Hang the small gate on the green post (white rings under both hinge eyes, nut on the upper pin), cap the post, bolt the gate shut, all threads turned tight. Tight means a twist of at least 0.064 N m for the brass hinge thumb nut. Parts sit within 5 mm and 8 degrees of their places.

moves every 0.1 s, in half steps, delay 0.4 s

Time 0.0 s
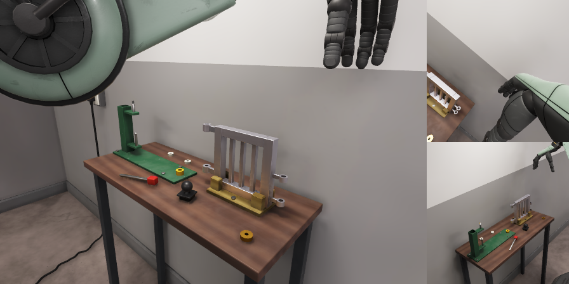C519 R549497347500600500563500578115t519487648i527625649m505626650r484626645e470493300

hold
Rm500498500
Ri497500500m500477498r500488501
Ri495500500m501448482r500451492
Ri493500499m502435455r502430465
Rm502452449r503439437
Rm502479463r504471444
Rm501495485
Rm501498492r500500491
Ri499500500m500499494
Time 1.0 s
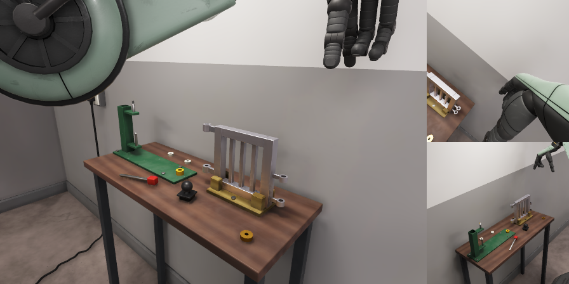C519 R549497347500600500563500578087t519487648i521622649m506563620r483564625e470493300

R493502509500504502500t500503501i500497500
R480506522502508502500t500507501i500494500
R463512537504514504500t500510501i500491500
R446516553507522507500t500511501i500491500
R441518559507524507500t500510500i500490500
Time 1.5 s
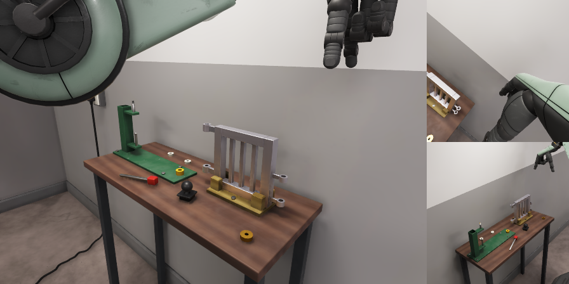C519 R548497348500600500563500578080t520487647i519620650m508552590r487549580e470493300

R441520559508524505500t500511500i500489498
R452518548508520505500t500510500i500489492
R467512533506514503500t500508497i501490486
R482506520502508502500t500509491i502491483
Rt501510485i502491488
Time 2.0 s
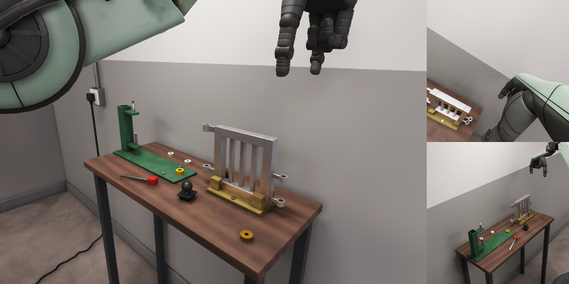C519 R536501361495600505576500565058t520502649i520606650m508552589r487549580e461495300

R500500500502500502500t502510483i501496494
Rt502509488i501496499
R500500500500500500500t501505494
Rt500503498i500498500
hold
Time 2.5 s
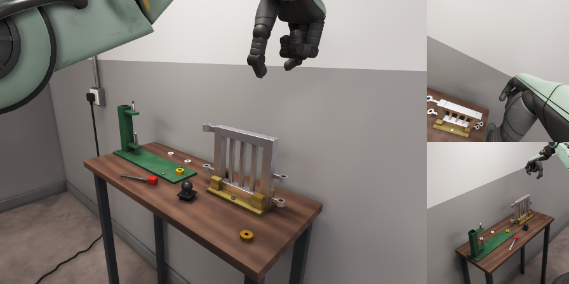C519 R529503368494599509582500558033t521518638i522588631m508552589r487549580e455495298

Rt500502500
Rt500501500i500499500
Rt500502500
hold
hold
R493488511502504502500
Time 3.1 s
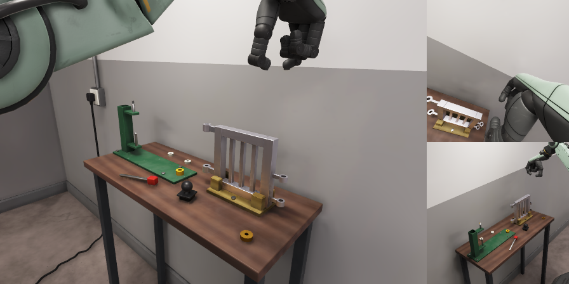C519 R529503368493599509582500557024t522526629i522586631m508552589r487549580e455495298

R486482525506510503500i500501500
R476504548506516503500
R465530567506520503500
R458544578506522503500
R458548578508522503500
R456548578508522503500
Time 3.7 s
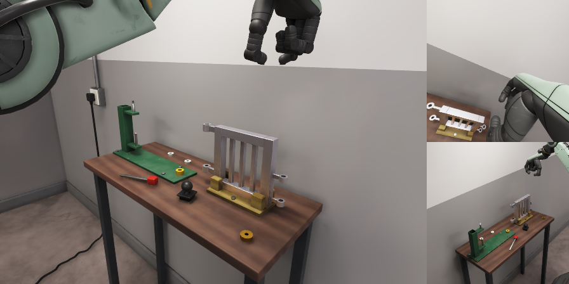C519 R527501372492599513585500553022t522527629i522585631m508552589r487549580e456495299

R456548576508522503500
R456550576508524503500
R454550574508526501500
R452552572508526501500
R452552570510526501500
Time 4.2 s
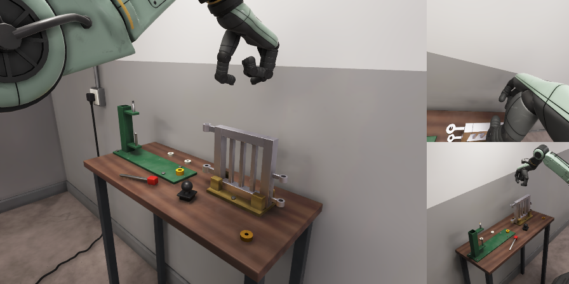C519 R516513394493598520594500534023t522527629i522586631m508552589r487549580e454495300

R450552570510528501500
R447554569508528501500
R447556567506528502500
R447554565508530501500
R451550560508528499500
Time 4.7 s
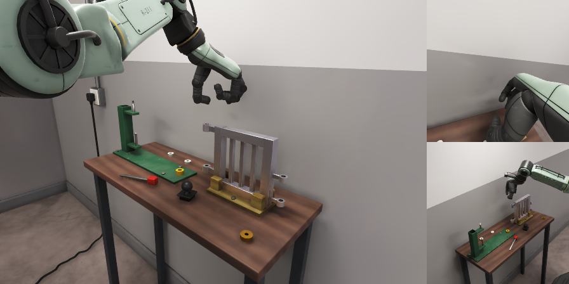C519 R503528415498596529600500509023t522527629i522586631m508552589r487549580e454494309

R454546554506526500500
R460544547506524500500
R467542541506520500500
R471542535506516500500
R476540526506512500500
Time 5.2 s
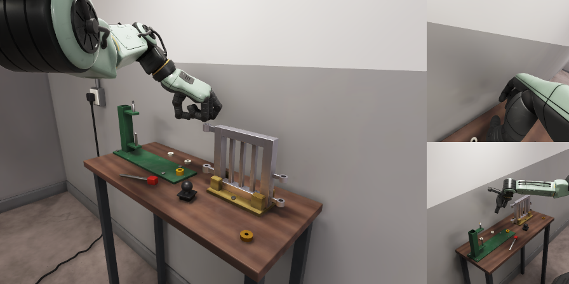C519 R491542432506594534599499484023t522527629i522586631m508552589r487549580e452490327

R483538515506508500500
R493528507504504500500
R498512502
hold
hold
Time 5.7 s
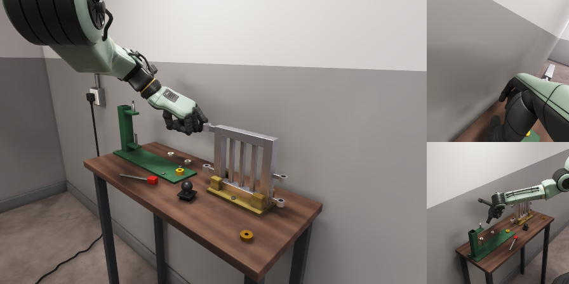C519 R482555443515591538594499465023t522527629i522586631m508552589r487549580e448482345

hold
R500504500
R500518500e500518500
R500534500e500538498
R500546500e500544498
R500550500e500540502
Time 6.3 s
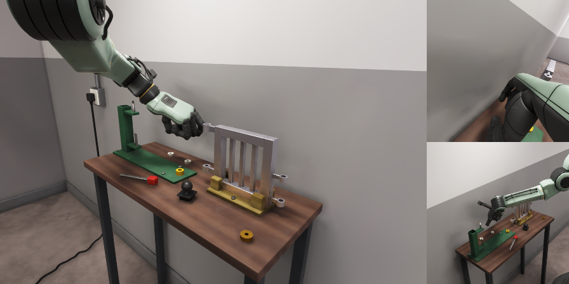C519 R481557444515591539593500464023t522527629i522586631m508552589r487549580e447480348

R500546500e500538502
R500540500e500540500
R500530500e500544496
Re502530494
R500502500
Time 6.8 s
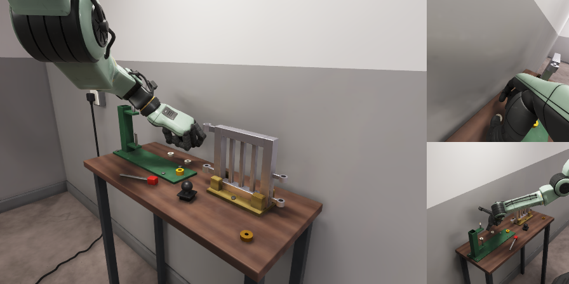C519 R481567444515591539593500464023t522527629i522586631m508552589r487549580e447489348

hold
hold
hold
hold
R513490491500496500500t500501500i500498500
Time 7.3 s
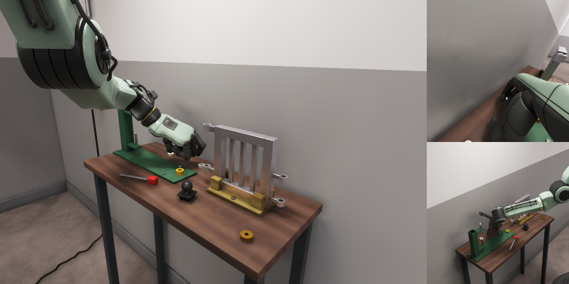C519 R481574444515591539593500464023t522527629i522586631m508552589r487549580e447497347

R529482482500492500500t500502499i500498499r500500499
R546492474500488500500t501505499i501495499m500500498r500500497
R556506471502484500500t500501500i500499500m500501500r500500499
R542520478502488500500t500503499i500497499m500500499r500500499
R521526490502492500500t500498501i500501501m500500501r500500502
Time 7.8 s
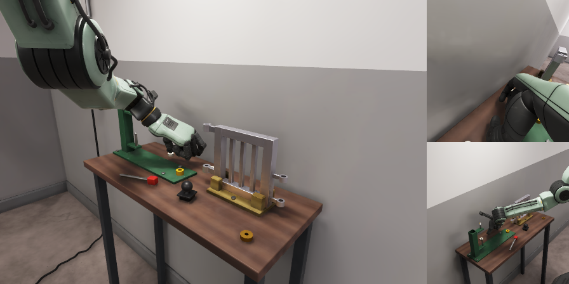C519 R482573444515591539594500465022t522528629i522586631m508552589r487549580e448498346

R508518499m500500501r500500501
Rt500498501
Ri500501500
hold
hold
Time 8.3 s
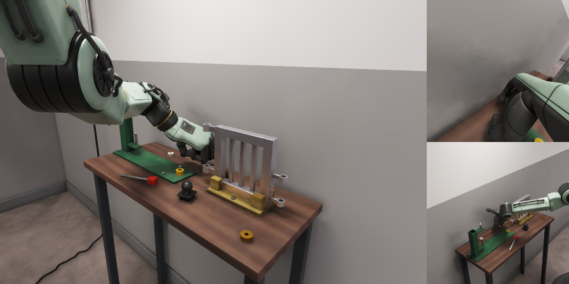C519 R492574438510591541597500475017t522531628i523582630m508552589r487549579e452503335

R498484496500502496500
R497472488498504494500
R512488471494502498500
R527508460490500505500
R529518464491498507500
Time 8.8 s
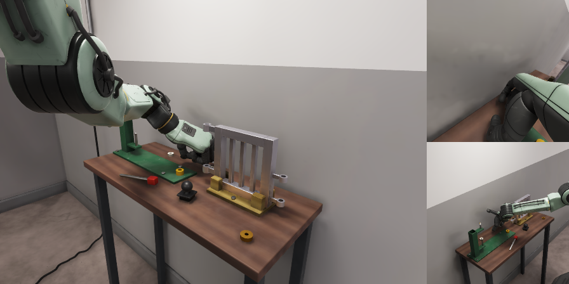C519 R493576438510590542597500476020t522529629i523584631m508552590r487549580e452503335

R520518476490498505500
R509510489
hold
R500500500500500500500
hold
